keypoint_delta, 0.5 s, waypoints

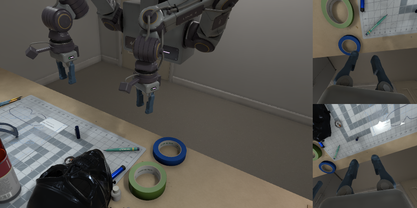R -264 329 633, 0 100 0, -81 0 58, 31. L -11 370 556, 0 100 1, -62 0 78, 30. Base. Camera 558, 4 55 84, 100 -7 0

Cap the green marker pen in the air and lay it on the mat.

R520649469496501493506501504 L448639492524499509475499488 B500500500
